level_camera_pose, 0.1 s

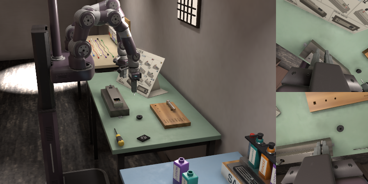R -27 788 1981, 0 100 0, 26 0 -97, 8. L -107 790 2255, 0 100 0, 73 0 -68, 19. Base. Camera 938, 0 38 93, 100 0 0
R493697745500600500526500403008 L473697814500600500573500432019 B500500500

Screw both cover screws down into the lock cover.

R494697745500600500526500403000 L474698814499600500573500432019 B475499500
